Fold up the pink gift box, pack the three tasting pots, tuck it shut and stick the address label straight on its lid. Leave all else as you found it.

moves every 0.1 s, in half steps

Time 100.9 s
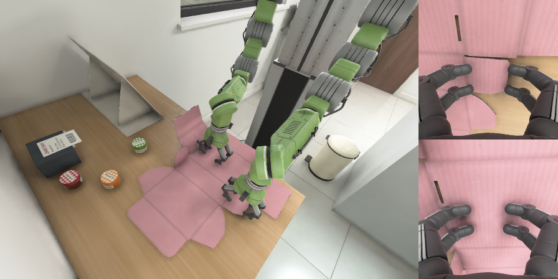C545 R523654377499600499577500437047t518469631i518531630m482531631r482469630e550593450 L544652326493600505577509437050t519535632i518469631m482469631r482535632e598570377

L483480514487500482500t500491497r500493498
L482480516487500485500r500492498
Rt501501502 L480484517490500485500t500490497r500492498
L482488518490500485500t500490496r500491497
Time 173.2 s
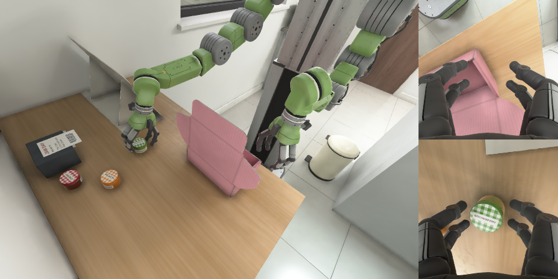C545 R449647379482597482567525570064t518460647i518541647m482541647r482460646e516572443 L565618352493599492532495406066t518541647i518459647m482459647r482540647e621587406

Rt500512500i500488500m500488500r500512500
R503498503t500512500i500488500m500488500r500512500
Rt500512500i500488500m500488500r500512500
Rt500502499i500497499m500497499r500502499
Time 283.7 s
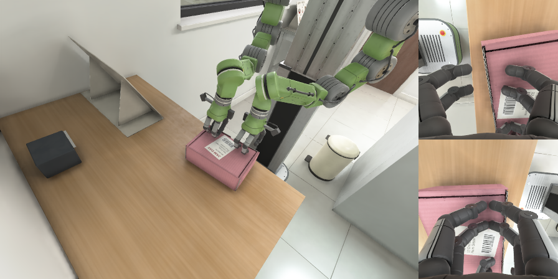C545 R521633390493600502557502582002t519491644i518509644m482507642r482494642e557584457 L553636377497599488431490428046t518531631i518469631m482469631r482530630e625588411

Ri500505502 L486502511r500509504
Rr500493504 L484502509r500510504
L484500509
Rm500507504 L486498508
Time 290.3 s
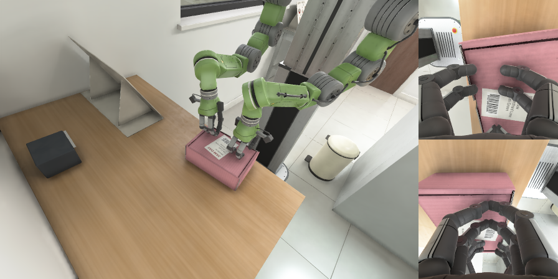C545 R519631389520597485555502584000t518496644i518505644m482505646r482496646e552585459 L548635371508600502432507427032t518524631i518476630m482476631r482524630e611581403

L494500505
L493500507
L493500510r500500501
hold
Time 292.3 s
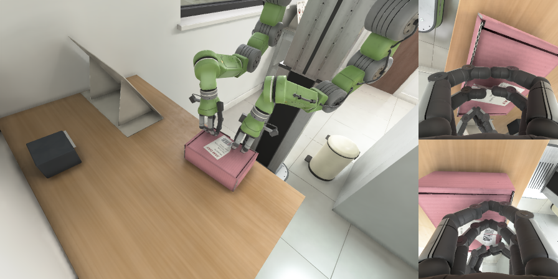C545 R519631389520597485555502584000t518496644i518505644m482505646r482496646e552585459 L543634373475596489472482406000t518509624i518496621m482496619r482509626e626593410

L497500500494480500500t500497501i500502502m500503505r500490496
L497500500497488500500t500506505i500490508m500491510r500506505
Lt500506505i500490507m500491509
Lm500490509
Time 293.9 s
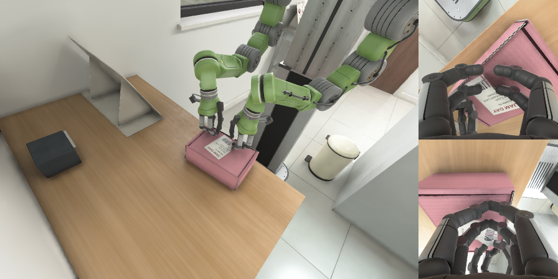C545 R519631389520597485555502583000t518496644i518505644m482505646r482496646e552585459 L543632378492599509512510401013t518515631i518486630m482483632r482520632e614587404

L494494505520470492500
L494496505520470495500
L494496505523468498500
L496496504521468499500
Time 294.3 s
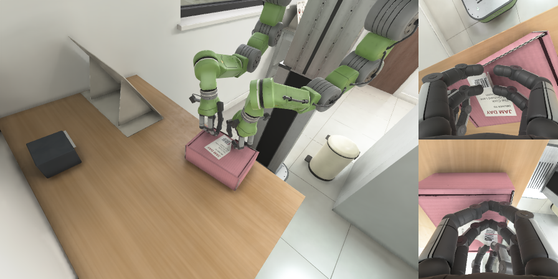C545 R519631389520597485555501583000t518496644i518505644m482505646r482496646e552585459 L541630380492596525538526411013t518514631i518486630m482485631r482515631e612586401

L496496504518468499500
L494496505517468500500
L494496505516470502500
L494498505516474502500
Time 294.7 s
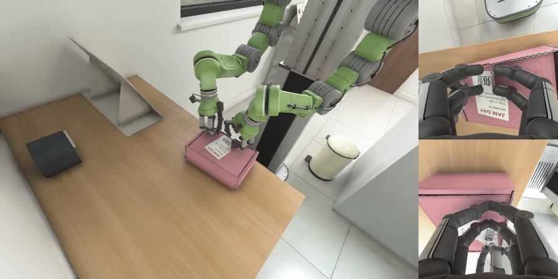C545 R519631389520597485555501583000t518496644i518505644m482505646r482496646e552585459 L540629382485593535557537427013t518514631i518486630m482485631r482515631e613588399

L494500503513478505500
L494500503508484506500
L497504503504492504500
L500510503
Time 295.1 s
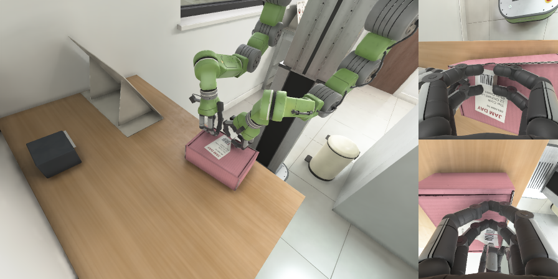C545 R519631389520597485555501583000t518496644i518505644m482505646r482496646e552585459 L539629382478589539564543437013t518514631i518486630m482485631r482515631e615591399

L500510503497500497500
L500510503495500494500
L499508501493500493500
L499506501492500491500
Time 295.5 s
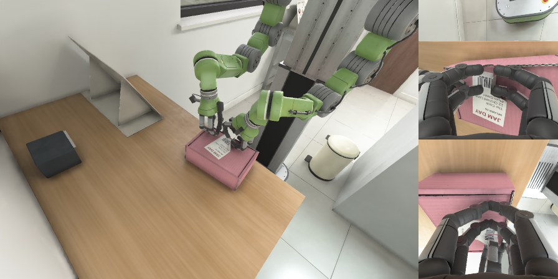C545 R519631389520597485555501583000t518496644i518505644m482505646r482496646e552585459 L539631383480591537565540436013t518514631i518486630m482485631r482515631e614591400

hold
hold
hold
L499504501493502493500
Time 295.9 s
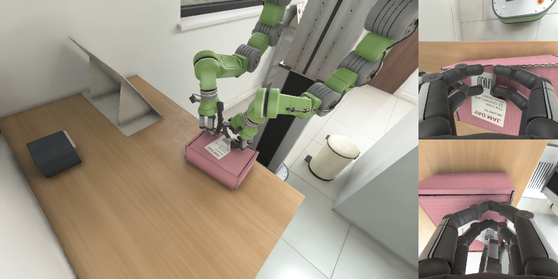C545 R519631389520597485555501583000t518496644i518505644m482505646r482496646e552585459 L539632383483593534567536435013t518514631i518486630m482485631r482515631e614590400

L499506501486502485500
L497506503483502485500
L499508501485502487500t500498500i500502500m500503500r500497500
L501504499490502490500t500496500i500505500m500505500r500495500
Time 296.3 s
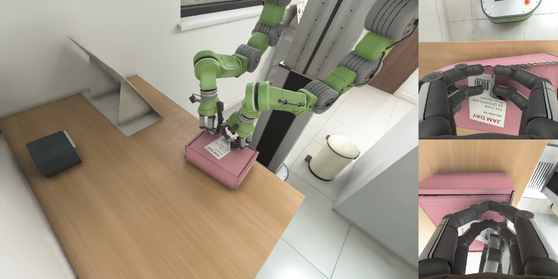C545 R519631389520597485555501583000t518496644i518505644m482505646r482496646e552585459 L539633383493597524568522431012t518514631i518486630m482486631r482514631e610588401

L503502497m500505500r500495500
L504502496t500496500i500505500m500505500r500495500
L504502496t500496500i500505500m500505500r500498500
L503502497t500496500i500505500m500505500r500501500
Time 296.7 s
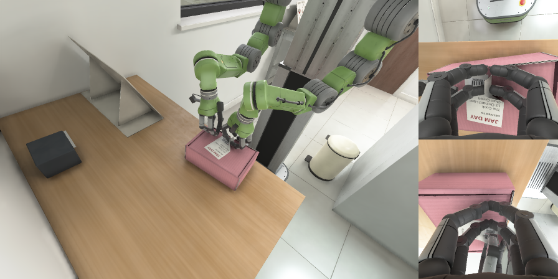C545 R519631389520597485555501583000t518496644i518505644m482505646r482496646e552585459 L540634382495597523569520430001t518509631i518492630m482492631r482509631e610588401

L503502497t500496500i500504500m500504500r500501500
Lt500500499i500502499m500502499r500497499
Lt500499498i500503498m500502498r500495498
Li500502498
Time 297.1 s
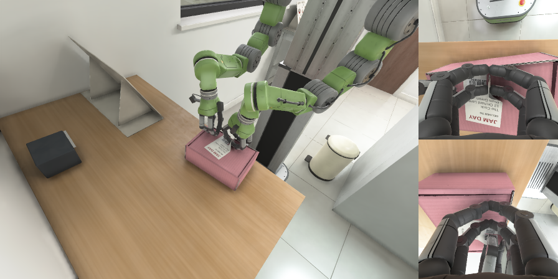C545 R519631389520597485555501583000t518496644i518505644m482505646r482496646e552585459 L540634381495597523569520430000t518508631i518494630m482494631r482509631e610588401

Lt500498498i500503498m500503498r500495498
Lt501498499
Li500503499
hold
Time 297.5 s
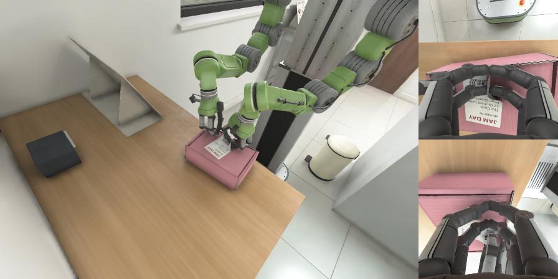C545 R519631389520597485555501583000t518496644i518505644m482505646r482496646e552585459 L540634381495597523569520430000t519507630i518494630m482494630r482508631e610588401

Lt500498499
hold
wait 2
L499498499506500495500
L499496499510500490500
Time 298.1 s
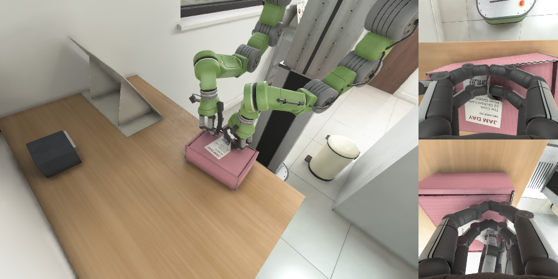C545 R519631389520597485555501583000t518496644i518505644m482505646r482496646e552585459 L540634381496597524569520430000t519507630i518494630m482494630r482508631e609587401

L497494497512500486500
L494494497512500486500
L494492497513500488500
L496492496513500488500t500499499i500502499
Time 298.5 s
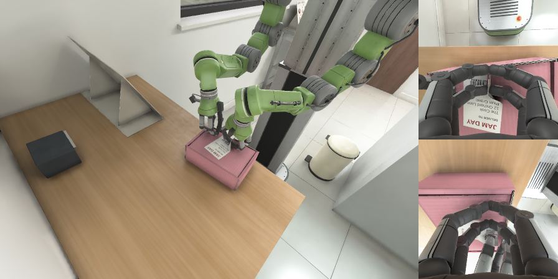C545 R519631389520597485555502583000t518496644i518505644m482505646r482496646e552585459 L540633381505595532571520432000t519507630i518494630m482495630r482508631e603582397

L496490496509500489500
Re501510504 L496488496506500492500e483468488
hold
hold
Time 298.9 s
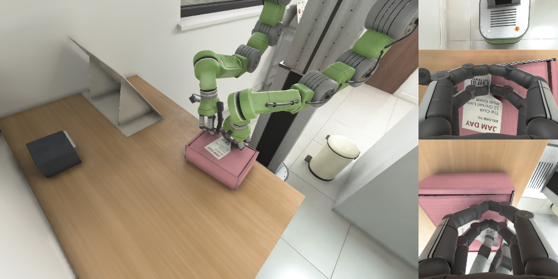C545 R519631389520597485555501583000t518496644i518505644m482505646r482496646e552585459 L540631381512591539572519434000t519508630i518494630m482495630r482509633e600577394

hold
L500502500494500505500
L501506501488500511500
L503508503485500517500
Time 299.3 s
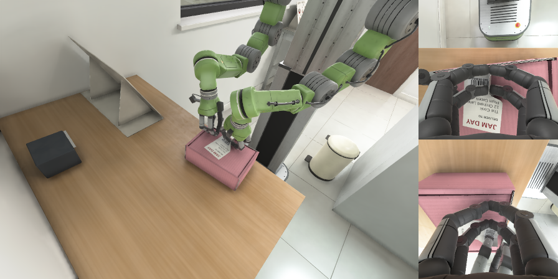C545 R519631389520597485555502584000t518496644i518505644m482505646r482496646e552585459 L540632381509593536572519433000t519508630i518494630m482495630r482509632e602579396

L504508504485500517500
L506508503485500517500
L504508504485500517500t500498499
L503506503490500510500
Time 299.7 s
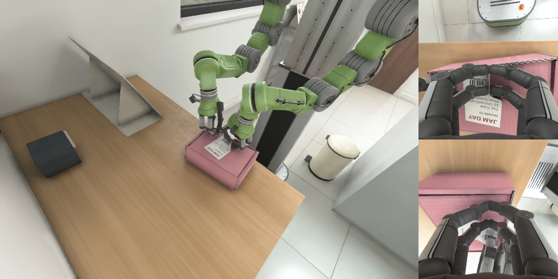C545 R519631389520597485555501584000t518496644i518505644m482505646r482496646e552585459 L540633381496597524569520431000t519508630i518494630m482495630r482508631e610586401

hold
hold
hold
hold
Lt500499500i500501499m500501500r500497499
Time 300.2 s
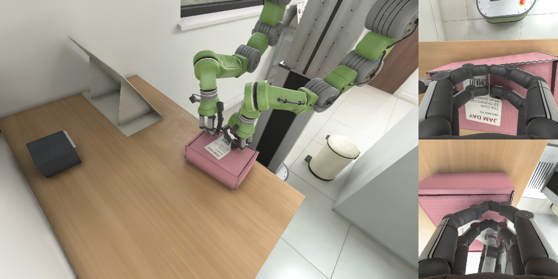C545 R519631389520597485555501583000t518496644i518505644m482505646r482496646e552585459 L540634381495597523569520430000t519507630i518494630m482495630r482508631e610587401

Lt500502500i500497500m500497500r500501499
Lt500506500i500493500m500493501r500505500
Lt500506500i500492500m500492501r500506500
Lr500506501
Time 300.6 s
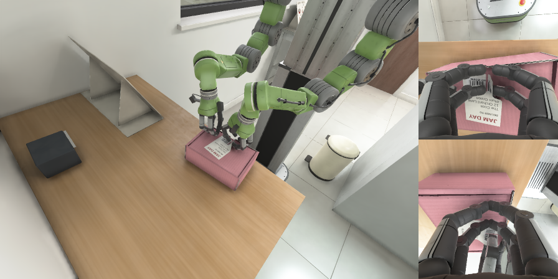C545 R519631389520597485555501583000t518496644i518505644m482505646r482496646e552585459 L540634381495597523569520430009t519513630i518488630m482488631r482512630e610587401

hold
Lr500503500
Lr500502500
Lt500494500i500505500m500505500r500501500
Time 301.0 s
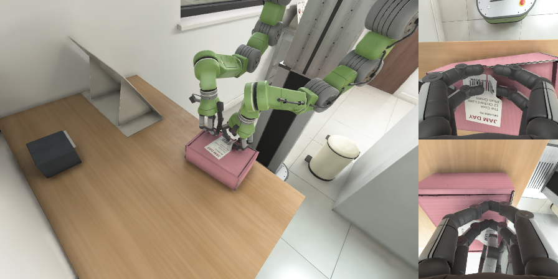C545 R519631389520597485555501583000t518496644i518505644m482505646r482496646e552585459 L540634381495597523569520430012t519514631i518486630m482487631r482516631e610587401

Lt500495500
Lt500495500m500505500
Lt500497500i500505500m500505500
Lt500497500i500505500m500505500
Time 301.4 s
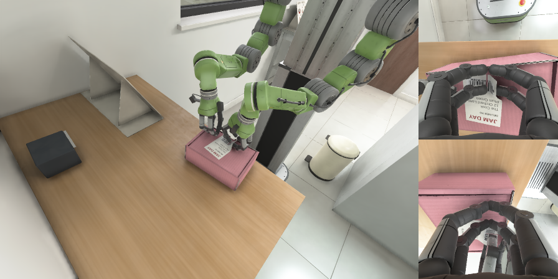C545 R519631389520597485555501583000t518496644i518505644m482505646r482496646e552585459 L540634381495597523569520430001t519508631i518491630m482492631r482516631e610587401

Lt500497500i500505500
Lt500499498i500503498m500503497r500496498
Lt500498497i500505496m500505496r500493497
Lt500500499i500501498m500501499r500497499
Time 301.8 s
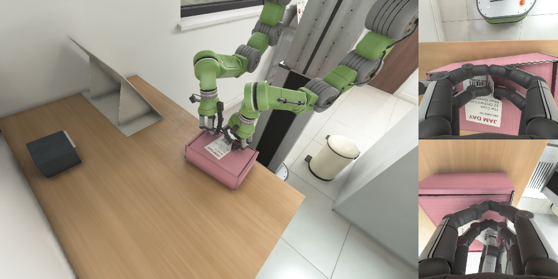C545 R519631389520597485555501583000t518496644i518505644m482505646r482496646e552585459 L540634381495597523569520430000t519507630i518494630m482497628r482512630e610587401

L500500500t500498499i500502499m500501500r500498499
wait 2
Lt500499500
hold
Lt500501500i500500499m500498501r500499500
Lt500504500i500496500m500493501r500501500
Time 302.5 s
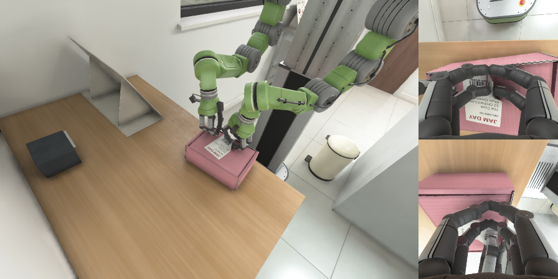C545 R519631389520597485555501583000t518496644i518505644m482505646r482496646e552585459 L540634381495597523569520430000t519507630i518494630m482497629r482512630e611587401

Lt500507500i500493500m500489501r500502501
Li500493501m500491501
Lr500502501
hold
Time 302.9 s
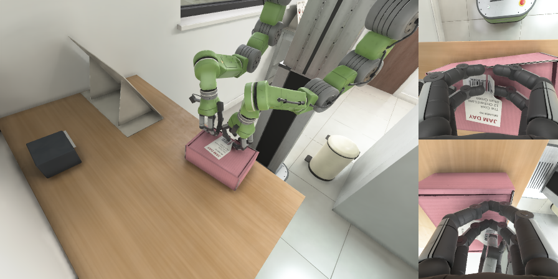C545 R519631389520597485555501583000t518496644i518505644m482505646r482496646e552585459 L540634381495597523569520430011t519514630i518487630m482487630r482514630e611587401

L496502498499500501500r500501501
L492502497496500504500
L486502494494500508500
L481502488493500510500
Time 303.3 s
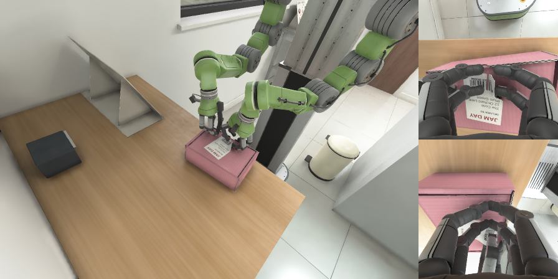C545 R519631389520597485555502584000t518496644i518505644m482505646r482496646e552585459 L539634381493598521569520430012t519514630i518486631m482486630r482514630e611588402

L481502485493498507500
L482502484493498507500
L485502484494500505500
L488502487
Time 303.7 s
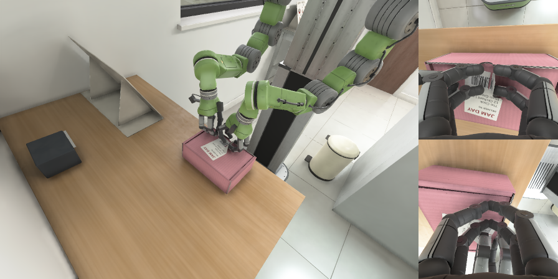C545 R519631389519597485555502584000t518496644i518505644m482505646r482496646e552585459 L536634378487598516568520430012t519514630i518486631m482486630r482514630e611589402

L492502491499500501500
hold
L496500498r500500502
Lt500497500i500503500m500503500r500498501
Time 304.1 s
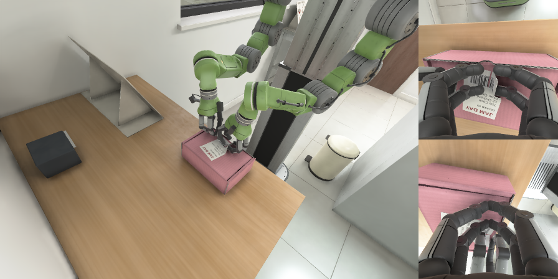C545 R519631389519597485555502584000t518496644i518505644m482505646r482496646e552585459 L535634377486598515568520430012t519514630i518486631m482486630r482515631e610589402

Lt500495500i500505500m500505500r500495500
Li500505500r500495500
Lt500496500i500505500m500505500r500495500
Lt500497500i500505500m500505500r500500499
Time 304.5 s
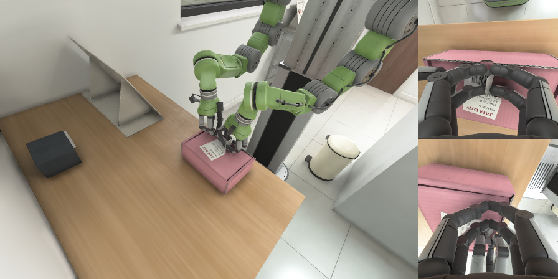C545 R519631389519597485555502584000t518496644i518505644m482505646r482496646e552585459 L534634377486598515568520430002t519509630i518491631m482491631r482510631e610589402

Lt500497500i500505500m500505500r500501500
Lt500496500m500499500
Lt500499499i500503498m500503498r500495498
Lm500502498r500495498
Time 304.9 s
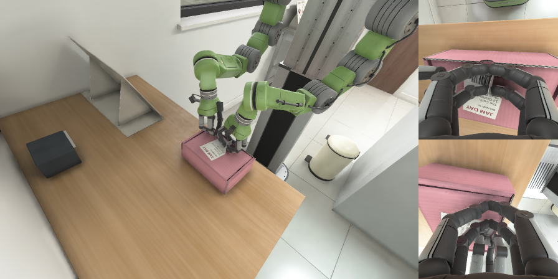C545 R519631389519597485555502584000t518496644i518505644m482505646r482496646e552585459 L534634377486598515568520430000t519507631i518494632m482494631r482511631e610589401

L500500500t500499498i500504497m500504498r500494498
Lt500491494i500514491m500513492r500484491
Lt500484488i500523481m500523482r500475481
Lt500481485i500527475m500526477r500470475
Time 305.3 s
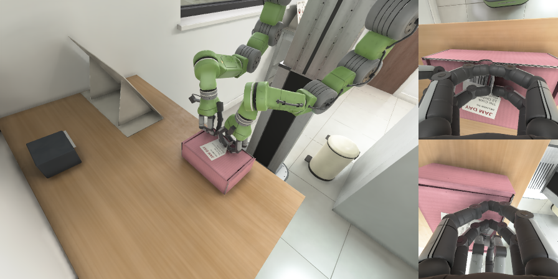C545 R519631389519597485555502584000t518496644i518505644m482505646r482496646e552585459 L534635376486598515568520430000t519506630i518495630m482497629r482510631e610589401

hold
hold
L497496503504500493500
L496494501509500489500
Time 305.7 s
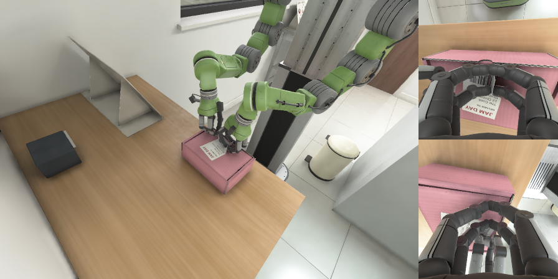C545 R519631389519597485555502584000t518496644i518505644m482505646r482496646e552585459 L535634377488598516568520429000t519506630i518495630m482497629r482511631e609588401

L494494500510500485500i500528476
L494494500510500485500t499483487i500526478m500523480r500471477
L494494500510498485500t499487490i500521483m500519485r500475482
L493494498510498485500t499491493i500516488m500514490r500480487
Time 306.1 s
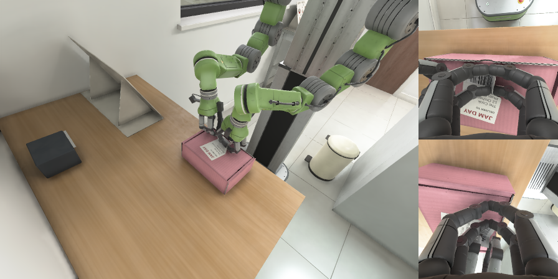C545 R519631389519597485555502584000t518496644i518505644m482505646r482496646e552585459 L534634377499597523570518431000t519506630i518495630m482498629r482511631e603583397

L494492500509500486500t500485488i500524480m500522482r500472479
L494490500507500490500t500482485i500527475m500525477r500469474
L494490500
L496490501i500527476
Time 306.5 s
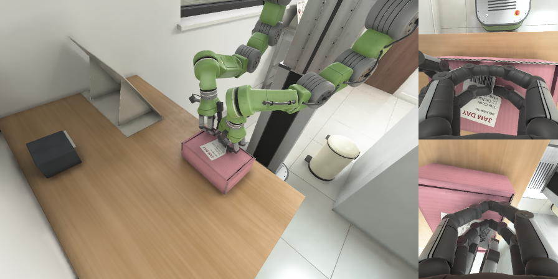C545 R519631389519597485555502584000t518496644i518505644m482505646r482496646e552585459 L534633376506596528571516432000t518505629i518496629m482498630r482511632e598579394

hold
Li500527477
L497492500
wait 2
L496490501
L496488501
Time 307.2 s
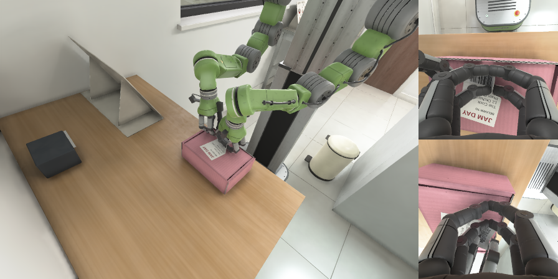C545 R519631389519597485555502584000t518496644i518505644m482505646r482496646e552585459 L534632376506596528571516432000t518505629i518496629m482498630r482511632e598579394

L496486501
L496486498
L496484498m500525475
L494484497499498499500
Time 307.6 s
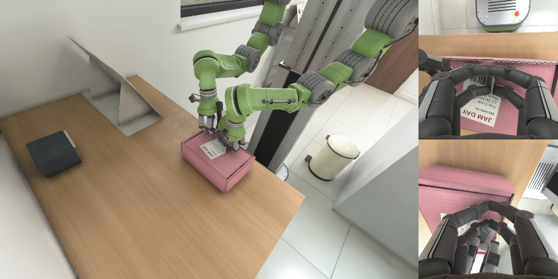C545 R518631389519597485555502583000t518496644i518505644m482505646r482496646e552585459 L534632377506596529571516432000t518505629i518496629m482498631r482510632e598578394

L494482497500498497500
L496480496
L497480497
L500484497
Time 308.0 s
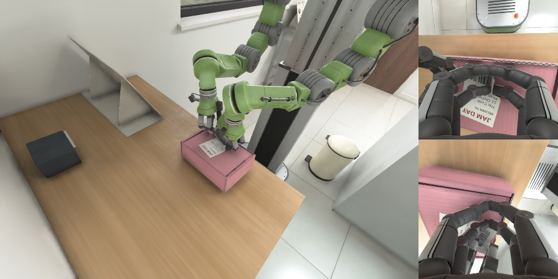C545 R518631389519597485555502583000t518496644i518505644m482505646r482496646e552585459 L533630376508595529572515432000t518505629i518496629m482497631r482510632e596576394

L500488497
hold
hold
L500496497
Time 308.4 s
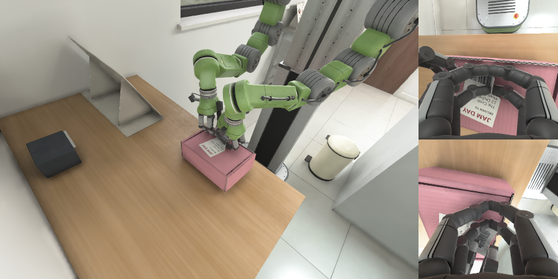C545 R518631389519597485555502583000t518496644i518505644m482505646r482496646e552585459 L533629376508595529572515432000t518505629i518496629m482497631r482510632e596576394

L500500497
L501504499497500503500
L503506500496500504500
L501506501
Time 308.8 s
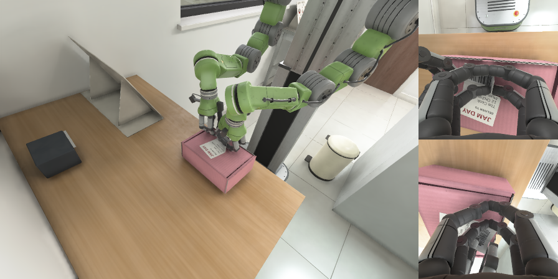C545 R519631389519597485555502584000t518496644i518505644m482505646r482496646e552585459 L534630376506596528571515432000t518505629i518496629m482497631r482510632e598577394

L501506504
L500506506
L498508507
hold
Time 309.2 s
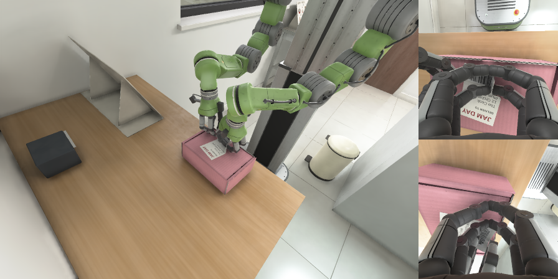C545 R519631389519597485555502584000t518496644i518505644m482505646r482496646e552585459 L534632376506596528572515432000t518505629i518496629m482498631r482510632e598578394

hold
L497502506
hold
hold
R505512509
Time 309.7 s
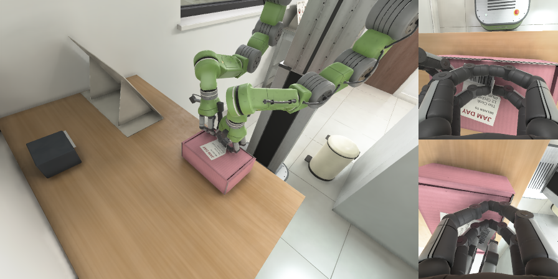C545 R519631389519597485555502584000t518496644i518505644m482505646r482496646e552585459 L534632376506596527572515432000t518505629i518496629m482497631r482510632e598578394

R505502509 L497504506
R504492507 L497504506
R504482504t501528481i500459468m500456464r500543463 L501500504501500501500r500470473
R501476501t501518489i500471480m500468477r500531476 L506500503503498506500
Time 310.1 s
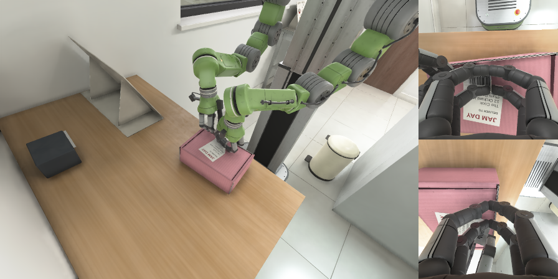C545 R519629390521597486555500584000t518496644i518505645m482505646r482496646e552585459 L533632376505596528571516432000t518505629i518496629m482497630r482509632e598579395

R499480501t500496499i500497496m500496494r500503494 L507500502507496510500
R496488498503506503500t500480502i500518501m500518500r500481500 L508502500508496512500
R493494496505512506500t500480502i500521502m500521501r500479501 L507500499508496512500
R490498493508518509500 L506500500507498513500
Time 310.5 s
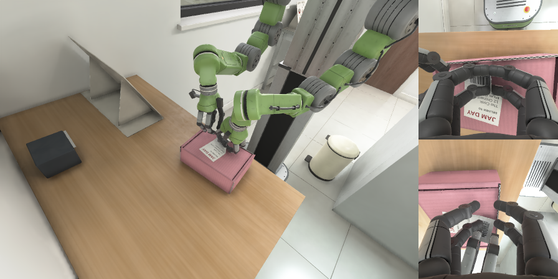C545 R518627389518598487560500580027t518477646i518520646m482520646r482480646e551583458 L533632376496594533571526435000t518505629i518496629m482497630r482509632e602582394

R489498491511522512500t500494501 L506500500507498513500
R489498491511522512500 L506500500505498509500
R489496491511522512500
R488498490512520513500
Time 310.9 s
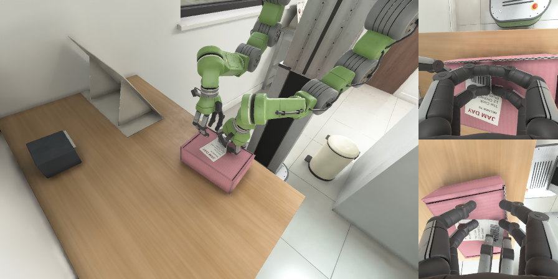C545 R515626387508599493572499569035t518474647i518525646m482526646r482474646e551582455 L534632376491593536570532436000t518505629i518496629m482497630r482509632e605584394

R489502488514518515500
R493506484514512515500
R496510484511504514500
hold
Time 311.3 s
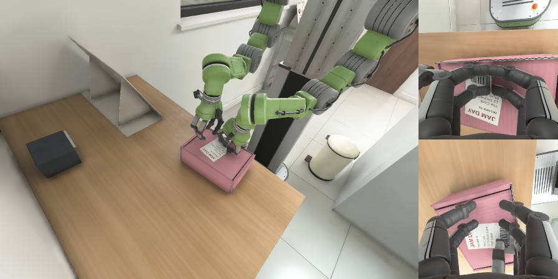C545 R513628384499600501577500564035t518474647i518525646m482526646r482474646e551581449 L534632376491593536570532436000t518505629i518496629m482497630r482509632e605584394

R501502499503500503500
hold
hold
hold
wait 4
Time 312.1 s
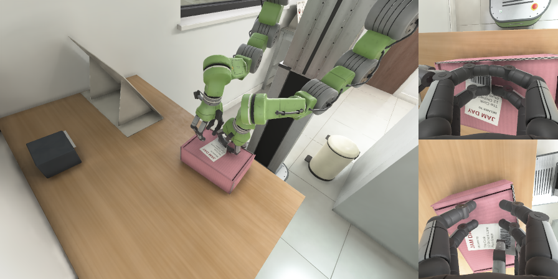C545 R513628384498600503577500564035t518474647i518525646m482526646r482474646e551581449 L534632376491593536570532436000t518505629i518496629m482497630r482509632e605584394

R497504494 Le496510496
R495508489
R496512493 L503500500
R500512497
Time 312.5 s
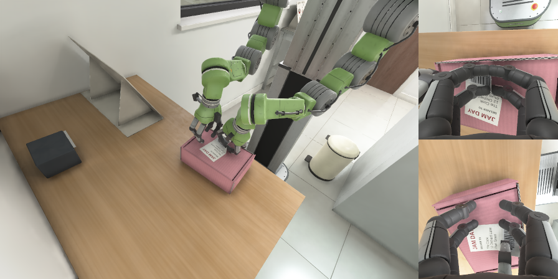C545 R512630382498600503577500564035t518474647i518525646m482526646r482474646e550582447 L534632376491593536570532436000t518505629i518496629m482497630r482509632e605586394

R501516501
R501514501
R503516503r500499501
R504520504
